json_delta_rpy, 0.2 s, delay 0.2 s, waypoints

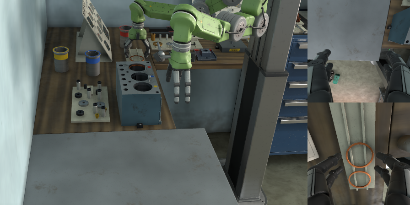R 448 -335 49, 0 1 -100, -100 8 0, 79, tips 18 -48 147, 18 48 147, -18 47 147, -18 -48 147. L 417 479 292, 0 0 -100, 0 -100 0, 126, tips 18 74 147, 18 -74 147, -18 -74 147, -18 74 147. Base. Camera 745 1770 1017, -16 -85 -51, -99 15 6

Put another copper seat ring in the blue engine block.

{"right": {"position": {"x": -1.0, "y": -4.5, "z": -4.9}, "rotation": {"roll": -0.5, "pitch": -0.1, "yaw": -0.2}, "thumb": {"thumb_x": 0.0, "thumb_y": 0.7, "thumb_z": 0.1}, "index": {"index_x": 0.0, "index_y": 0.3, "index_z": 0.0}, "middle": {"middle_x": 0.0, "middle_y": 0.3, "middle_z": 0.0}, "ring": {"ring_x": 0.0, "ring_y": -0.4, "ring_z": 0.0}}, "left": {"position": {"x": 0.0, "y": 0.4, "z": -0.2}}, "base": {"forward": -0.1, "left": 0.0, "turn_left": 0.0}}
